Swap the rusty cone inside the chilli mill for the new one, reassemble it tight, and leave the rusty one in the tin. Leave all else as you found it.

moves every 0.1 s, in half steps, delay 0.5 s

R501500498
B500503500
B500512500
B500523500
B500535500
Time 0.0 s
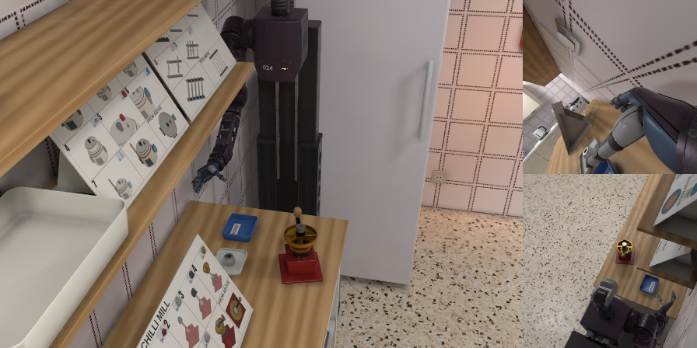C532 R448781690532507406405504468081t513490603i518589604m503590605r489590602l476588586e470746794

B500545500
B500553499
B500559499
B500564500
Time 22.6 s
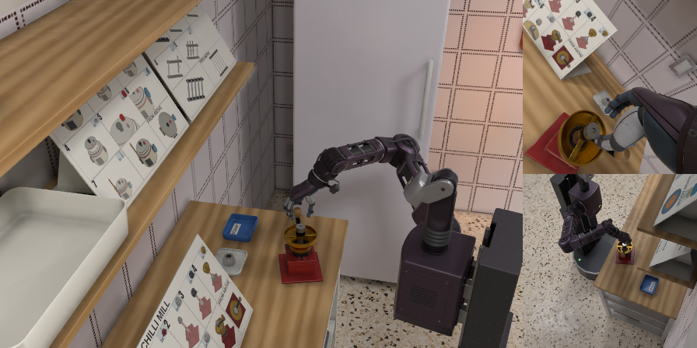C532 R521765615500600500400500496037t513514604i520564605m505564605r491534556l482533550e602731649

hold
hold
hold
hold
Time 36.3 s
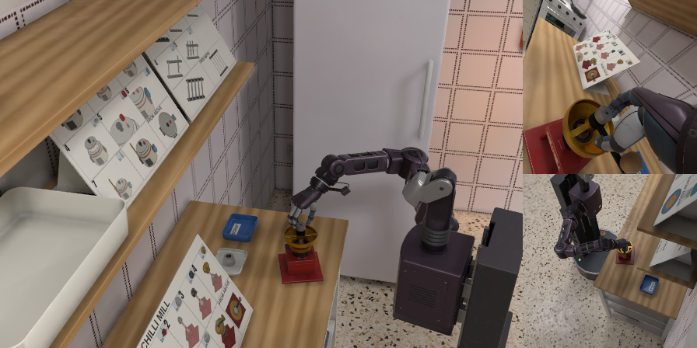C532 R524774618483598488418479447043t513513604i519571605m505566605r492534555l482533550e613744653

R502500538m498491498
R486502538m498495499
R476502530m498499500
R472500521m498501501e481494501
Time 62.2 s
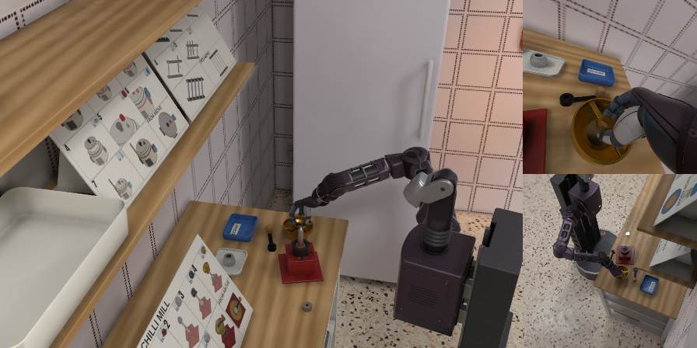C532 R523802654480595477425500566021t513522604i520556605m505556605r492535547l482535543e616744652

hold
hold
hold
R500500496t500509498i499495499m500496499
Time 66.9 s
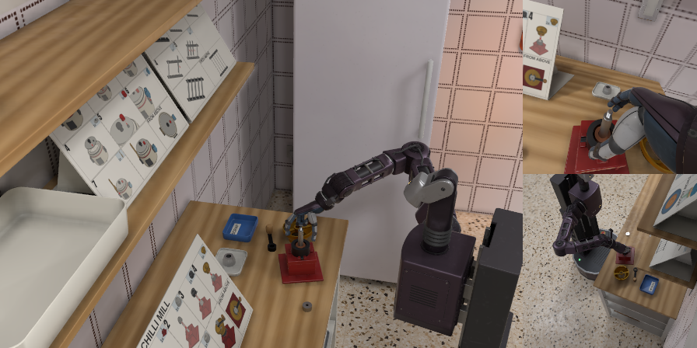C532 R522785615481588457408500540070t513498604i520581605m505581605r492534555l482533550e614739652

hold
Rt500506500i500494500m500495500
hold
Rt500506500i500494500m500495500
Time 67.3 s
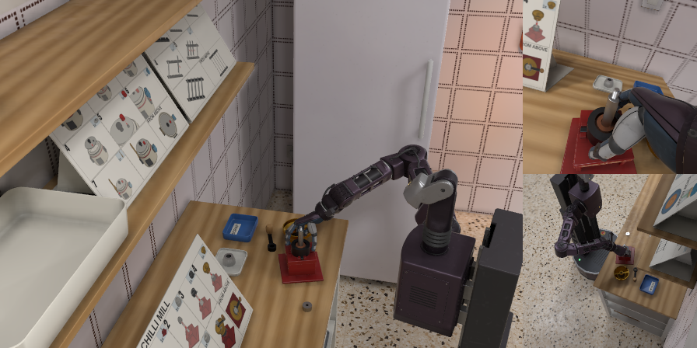C532 R522793615481588457408500540070t513498604i520581605m505581605r492534555l482533550e613742652

Rt500506500i500494500m500495500
Rt500506500i500494500m500495500
Rt500502500i500494500m500495500
Rt500500501i500499500m500495500
Rt500506500i499497500m500498499l500500499
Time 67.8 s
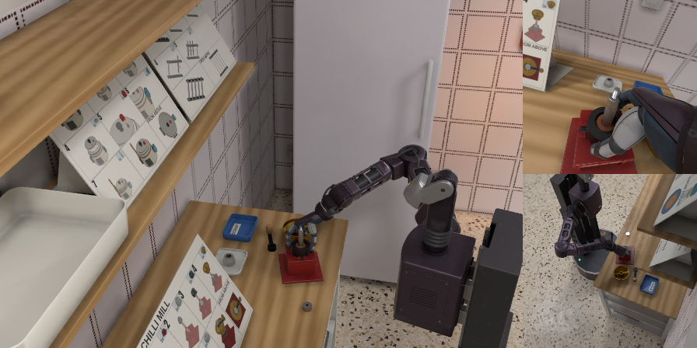C532 R522793615481588457408500540061t513503604i520576605m505576605r492534555l482533550e612742652

Rt501514499i499495500m500497499r500500498l500500498
Rt501519498i499492500m500495499l501500498
Rm500493499r500500497l501500498
Ri499490500m500492499l501500498
R501496498r500500498
R501476498r500500498l500500498
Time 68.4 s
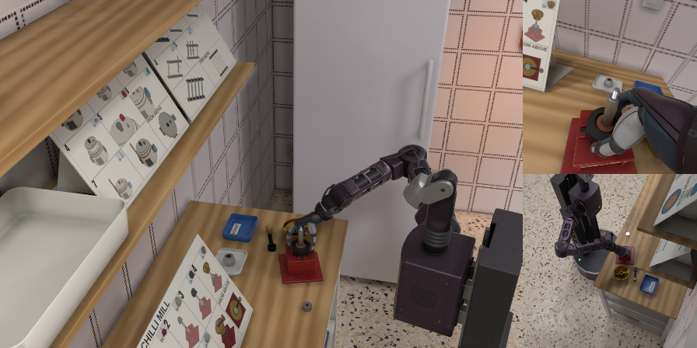C532 R522793616481588457408500540054t513505605i520571605m505571605r492534555l482533550e612742652

R499454497
R500436496r500500498l500500498
R499430497
R501428498r500500498l500501498
R501430498
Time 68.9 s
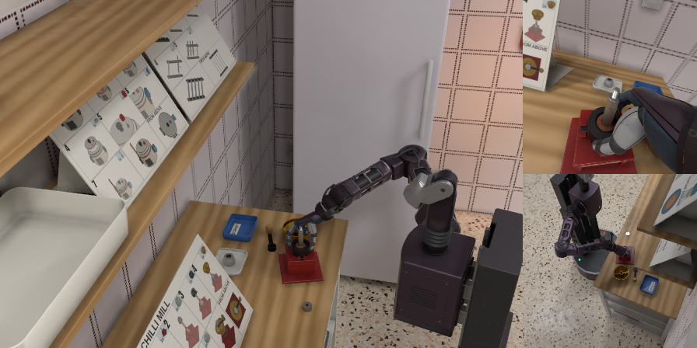C532 R522793616481588457408500540052t512507604i520571605m505572605r492534552l483533547e613742652

R500432496
R499430497r499501499l500501499e501472494
R497428496e499468493
R497432489e496466491
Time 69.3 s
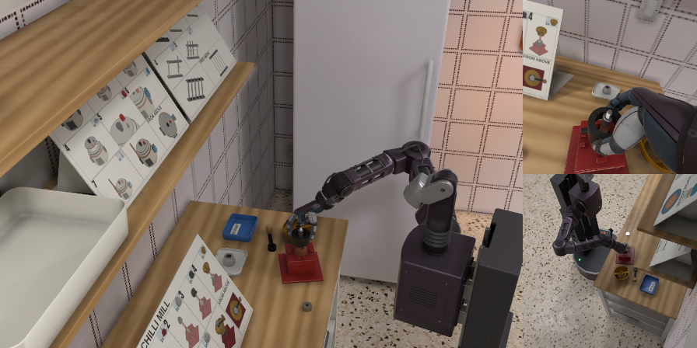C532 R522781616481588457408500540052t512507604i520571606m505572605r492534550l482533545e614738652

R487454465
R472480439r500501499
R461516419500502500500
R456542409
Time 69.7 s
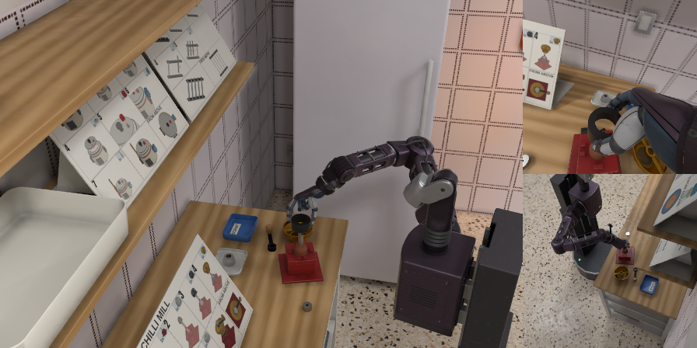C532 R522767616481588457408500540052t512507604i520571606m505572605r492534548l482534543e615734651

R460562411
R464572416
R468582425500502500500e415516480
R471590436e417532481
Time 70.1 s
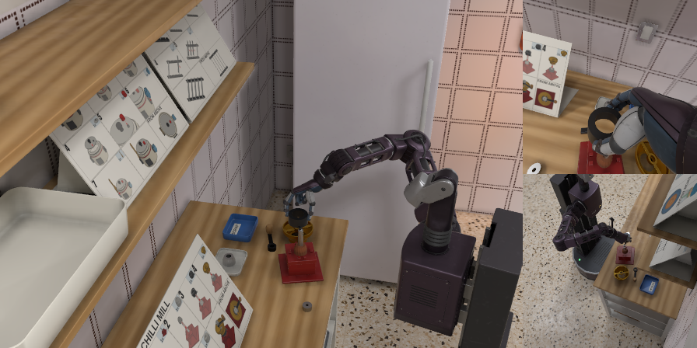C532 R518760608481588457408500540052t512507604i520571606m505572605r491535548l482535543e610727649

R477600446e425552486
R481604455e435566489
R485604462e442574486
R485598464e449576485
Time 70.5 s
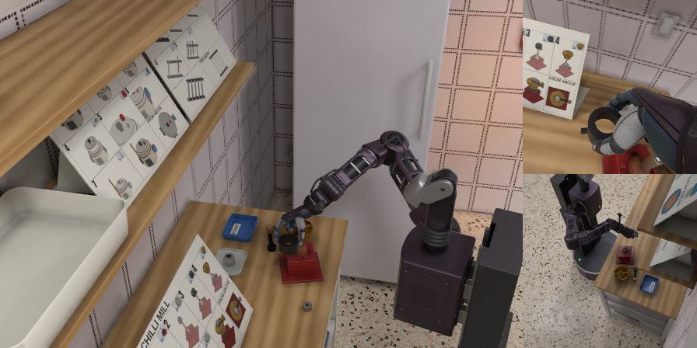C532 R510773591481588457409500541052t512507604i520571606m505572605r491536547l482535543e593725645

R490580476e466566488
R496558486e482544495
R500530496e496526500
Re498510499
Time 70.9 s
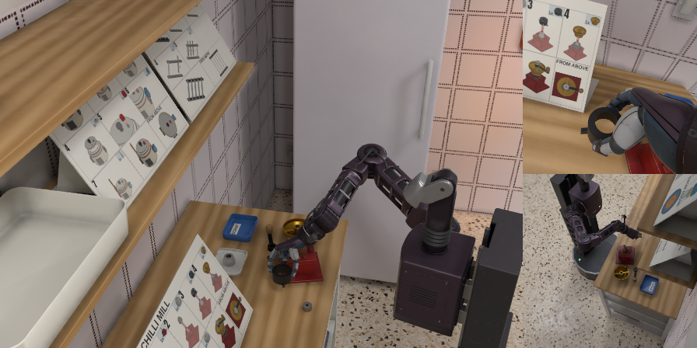C532 R506792581481588457409501542052t512507604i520571606m505572605r491536547l482535543e578734642

hold
hold
hold
R501500498499500502500
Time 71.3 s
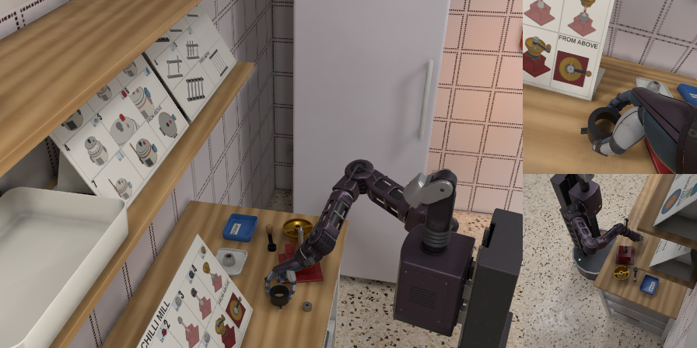C532 R504807577481588457409501542052t512507604i520571606m505572605r491536547l482535543e570747639

R503502499496500503500
R503506499
R501506498
R499506497
R501508498
